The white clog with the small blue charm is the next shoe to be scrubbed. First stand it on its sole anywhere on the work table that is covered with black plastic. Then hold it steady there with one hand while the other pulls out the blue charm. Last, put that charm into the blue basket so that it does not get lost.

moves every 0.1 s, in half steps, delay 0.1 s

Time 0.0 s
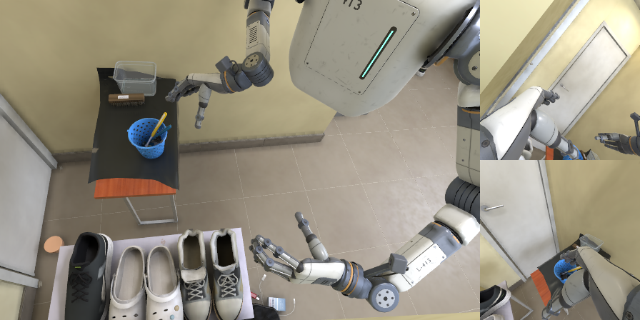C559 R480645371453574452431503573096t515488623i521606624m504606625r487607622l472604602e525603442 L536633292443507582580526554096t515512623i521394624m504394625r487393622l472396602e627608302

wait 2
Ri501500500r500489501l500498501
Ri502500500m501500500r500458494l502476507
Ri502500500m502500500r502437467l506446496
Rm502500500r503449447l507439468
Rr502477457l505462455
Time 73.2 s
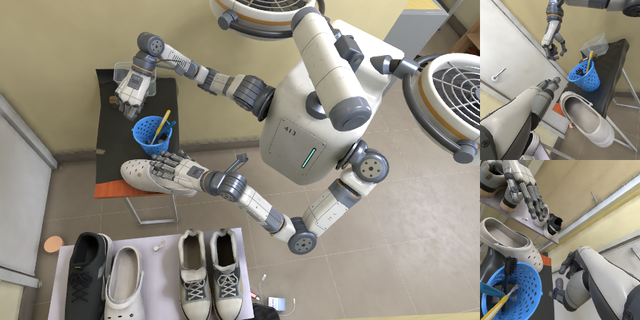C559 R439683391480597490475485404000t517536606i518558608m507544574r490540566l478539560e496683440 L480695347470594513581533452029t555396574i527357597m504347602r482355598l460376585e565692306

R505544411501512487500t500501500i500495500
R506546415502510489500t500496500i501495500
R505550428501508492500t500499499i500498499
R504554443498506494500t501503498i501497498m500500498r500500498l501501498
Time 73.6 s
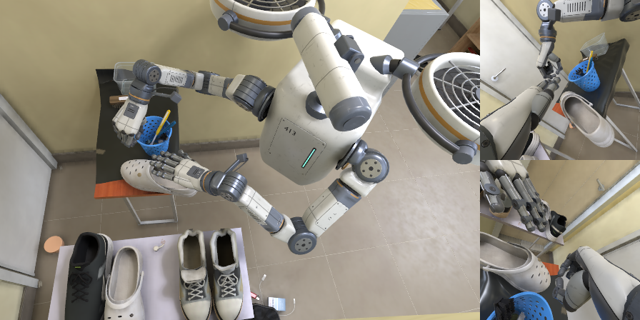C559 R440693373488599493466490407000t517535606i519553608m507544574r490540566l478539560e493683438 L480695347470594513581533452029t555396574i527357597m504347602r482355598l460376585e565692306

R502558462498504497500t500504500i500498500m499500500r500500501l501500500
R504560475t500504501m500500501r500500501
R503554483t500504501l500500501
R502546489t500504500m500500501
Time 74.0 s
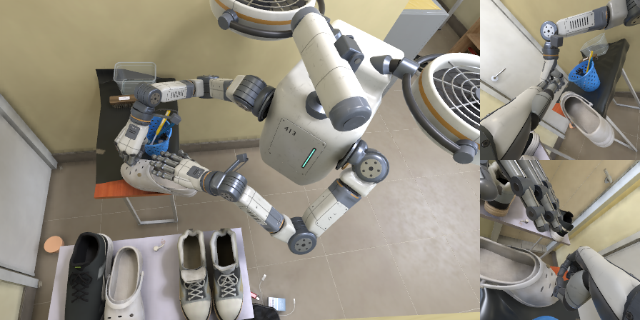C559 R441706365491599493463490407000t517539607i519551608m506543574r490540566l479539560e494686436 L480695347470594513581533452029t555396574i527357597m504347602r482355598l460376585e565692306

R501534494t500501499i500498499
R502526499t501502498i501497498m500500498r500500498l500500498
R500518500m500500497r500500497
R498514501m500500497r500500497l500500497
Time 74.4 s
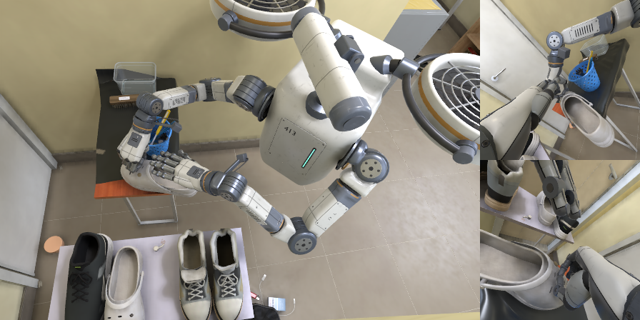C559 R441712364490599493463490408000t518540606i519551608m506543573r490540565l479539559e497689435 L480695347470594513581533452029t555396574i527357597m504347602r482355598l460376585e565692306

R494510502t500503499i500497499m500500497r500500497
R489510505t500505498i500495498m500500497r500500497l501500498
R480508507m500500497r500500497l501501498
R476506507i501495498m500500497r500500497l501501498
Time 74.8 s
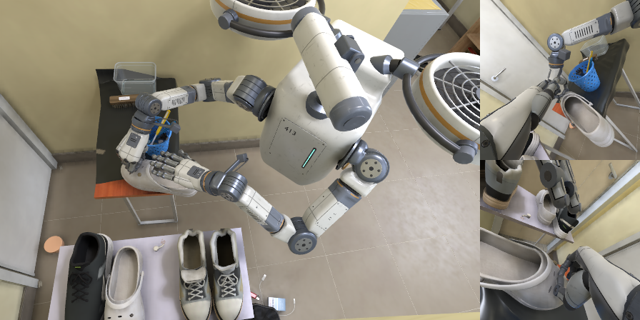C559 R440713364490599492464489408000t517540606i519550607m506543569r490540561l479539556e496689435 L480695347470594513581533452029t555396574i527357597m504347602r482355598l460376585e566692306

R474504509t501504499i501496499m500500497l500500498
R474502509t501504498i501496498m500500497r500501498l500500498
R476500507m500501498l500501499
R477500506t500505497l500501499
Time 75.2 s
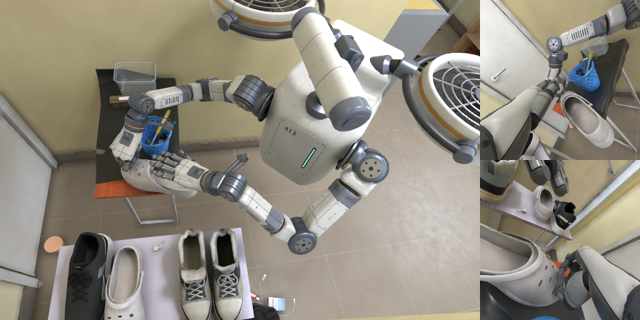C559 R434714366491599493463490407000t518540606i520550608m507544566r490541559l479540553e494688434 L480695347470594513581533452029t555396574i527357597m504347602r482355598l460376585e566692306

R481500504t501506497m500501499r499501499l500501499
R487500502m500501498r500501498l500501498
Rr500501498
R498500501t500503498i500497498m500500498r500501498l500501498
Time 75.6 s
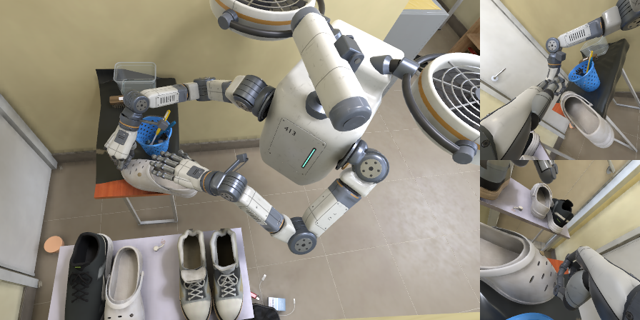C559 R430714367490599493464490407000t517540606i520550607m507545564r490542557l478542552e491687433 L480695347470594513581533452029t555396574i527357597m504347602r482355598l460376585e565692306

Rt500502499i500499499m500499501r500501500l500500501
Rt500501499m500499503r500500502l501499502
R502496499m500499504r500499503l501498503 L503500498
R508474497r500499503 L522492489
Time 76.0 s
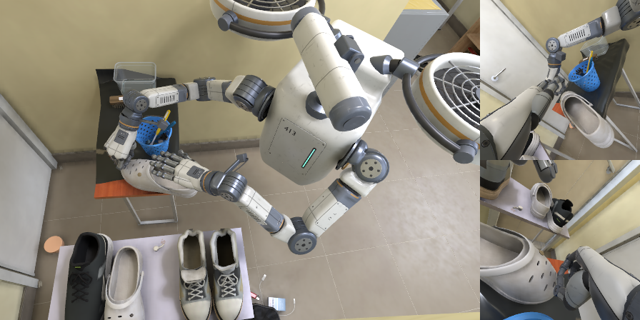C559 R430714367490599493463490407000t517539606i520551608m507544565r490542558l478541552e491687433 L480695347470594513581533452029t555396574i527357597m504347602r482355598l460376585e565692306

R517450496m500500502 L544484476e528510488
R539444492504496502500l500500501 L567476463e542514483
R560454487507492503500 L580472458e551514479
R579472483509490506500 L585470454e553510475
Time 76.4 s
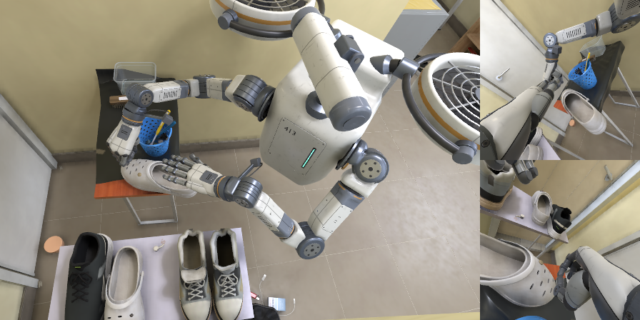C559 R437704365489599494465491407000t517539606i520551608m507544567r490542560l479540554e491685435 L491691341469594513581533452029t555396574i527357597m504347602r482355598l460376585e571694303

R589490481511488505500 L579472459e549504475
R593500478511488505500 L558480468e536500482
R590506478511488505500 L541486478e525498487
R567520484508490504500 L519494489e511498495
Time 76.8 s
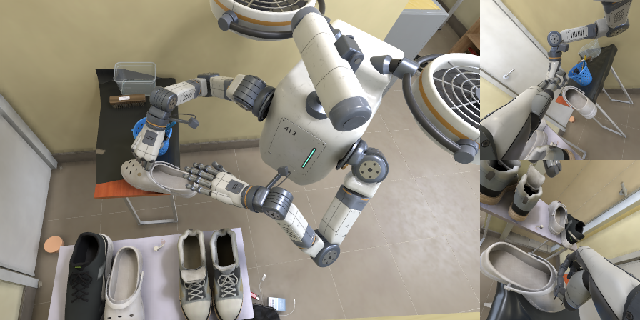C559 R456702361485599501474497404000t517539606i520551608m507544568r490542560l478540555e494685437 L506685333469594513581533452029t555396574i527357597m504347602r482355598l460376585e582696298

R545536490506494501500 L507498495
R524548495
R508550497500498500500
R496546501
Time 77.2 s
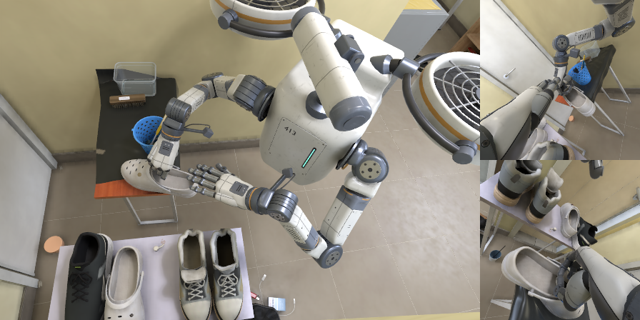C559 R464710360483599504477500403000t517539606i520551608m507544568r490542560l478540555e499686439 L508685332470594513581533452029t555396574i527357597m504347602r482355598l460376585e584696298

R488536504500500500500
R479520505
R475504506
R472498505
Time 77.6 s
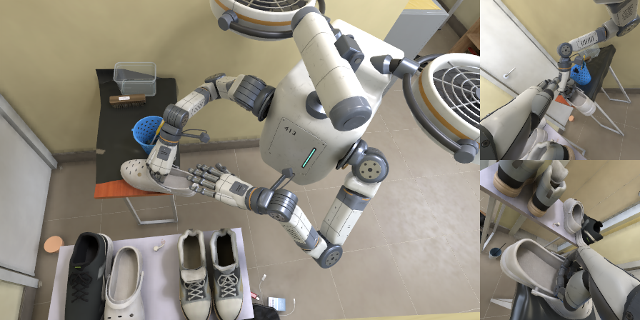C559 R461717360483599504478500403000t517539606i520551608m507544568r490542560l478540555e502688439 L508685332470594513581533452029t555396574i527357597m504347602r482355598l460376585e584696298

R470500506i500499499
R473500507
R473500507t500502499i500498499
R472500505i500498499
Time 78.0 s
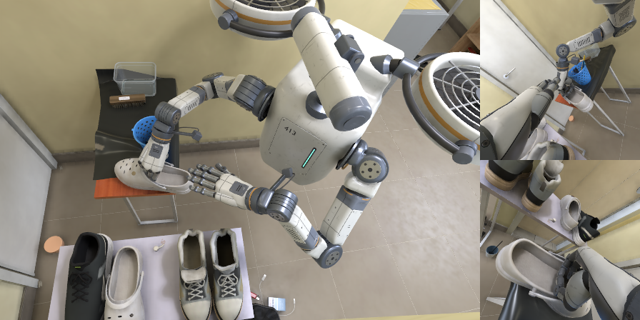C559 R455716362483599504478500402000t517539606i519551607m507544568r490542560l478540555e500687439 L508685332470594513581533452029t555396574i527357597m504347602r482355598l460376585e584696298

R470500506
R473500507
R475502506
R485502503t501502499i501498499
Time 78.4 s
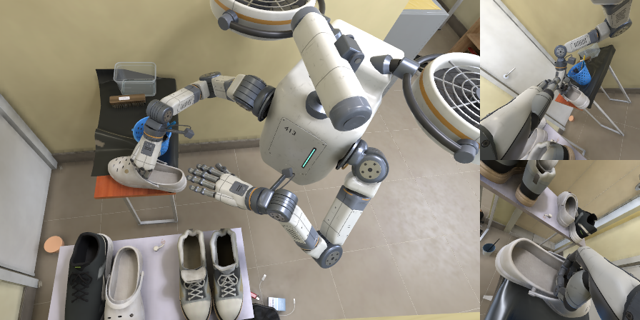C559 R449716363483599504478500403000t517539606i519551607m507544568r490542560l478540555e497686438 L508685332470594513581533452029t555396574i527357597m504347602r482355598l460376585e584696298

Rt501501499i501499499
Rt501502499i501498499
Ri500498499
Rt500502499
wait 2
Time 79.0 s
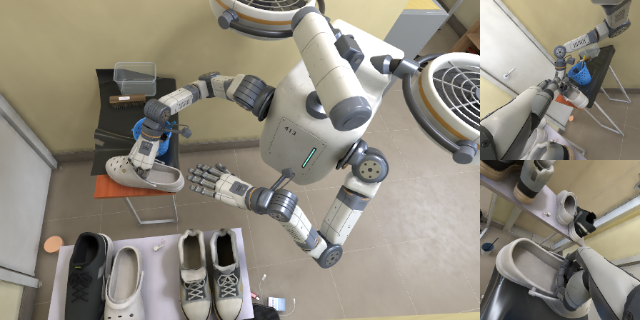C559 R448716363483598504478500403000t517539606i520551607m507544568r490542560l478540555e496685438 L508685332470594513581533452029t555396574i527357597m504347602r482355598l460376585e584696298

hold
R510488497
R519476496m500500499l500500499
R517460496t500501499i500499499 L500500500500502500500
R508450497t500501500m499500500l501500500
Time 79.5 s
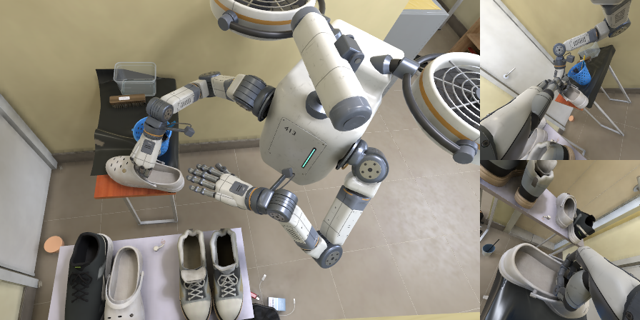C559 R450713363483598504478500403000t517539606i520551607m507544567r490542560l478540554e496685438 L508685332470594513581533452029t555396574i527357597m504347602r482355598l460376585e584696298

R502434499t500494504i499507504m500500502r500499501l501500502
R491424504t498481508i497522508r500500502l500500502
R470420514499506498500t496473509i496532509m500500502r500500502
R451422525498512497500t497479505i497526505m500500506r500500502l500500502
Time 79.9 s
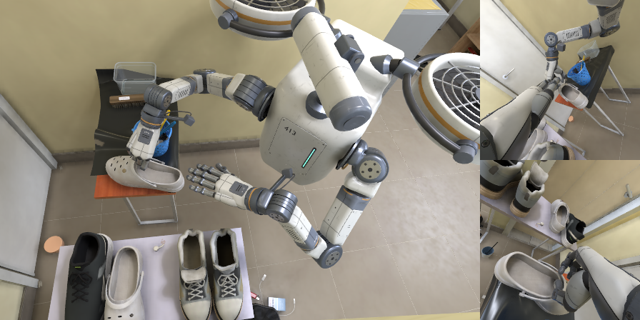C559 R449698363483598504477500403012t516528612i517565614m507544569r490541561l478540556e491681438 L508685332470594514581533451029t555396574i527357597m504347602r482355598l460376585e583695297

R442426529498512497500t499486502r500500502
R444432528498510497500m500500504l500500502
R453444524498510497500r500500502
R468462518499508498500i500499500l500500501
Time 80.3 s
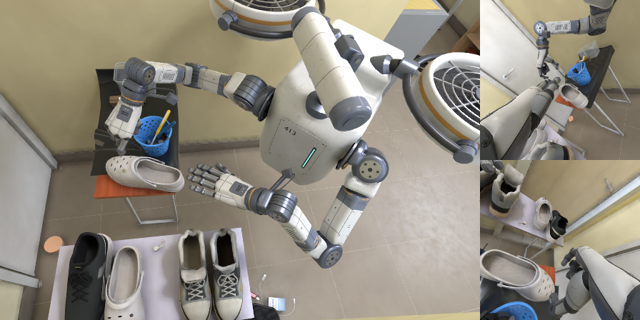C559 R437682369486599503469498405040t514509615i515585617m506544574r490541564l478540558e482674435 L508685332470594513581533451029t555396574i527357597m504347602r482355598l460376585e583695297

R484482509
Rr500499501
Rl501499501
Rr500499501
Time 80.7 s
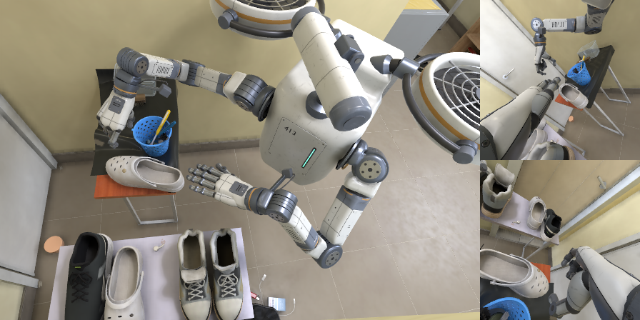C559 R434679371487599503466498406040t515509615i515584617m506544574r490541565l478540558e479671435 L508685332470594513581533451029t555396574i527357597m504347602r482355598l460376585e583695298

hold
hold
hold
hold
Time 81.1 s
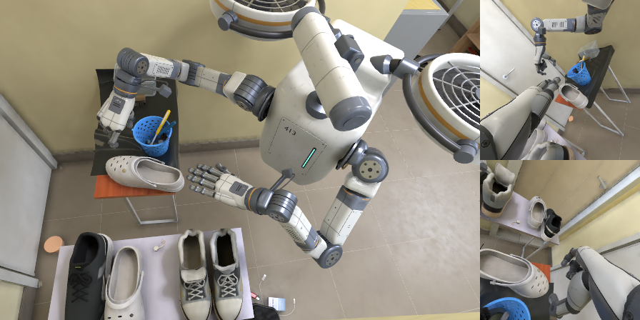C559 R434679371487599503466499406040t515509615i515584617m506544574r490540566l479539559e479671435 L508685332470594513581533451029t555396574i527357597m504347602r482355598l460376585e583695297

hold
hold
hold
hold
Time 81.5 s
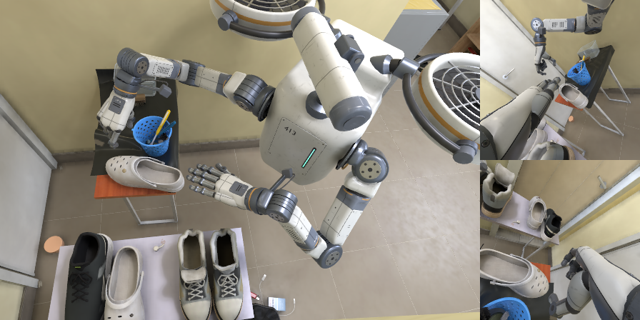C559 R434679371487599503466499406040t515509615i515584617m506544574r490540566l479539559e479671435 L508685332470594513581533451029t555396574i527357597m504347602r482355598l460376585e583695297

done
